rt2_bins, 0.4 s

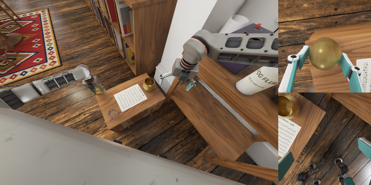R 622 -104 647, 0 0 -100, 0 -100 0, 144. L 566 462 400, 1 0 -100, 44 -90 1, 74. Camera 286 17 1122, 45 12 -89, 27 -96 0

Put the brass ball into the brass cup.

0 128 128 128 128 128 128 0 140 103 186 128 128 138 132
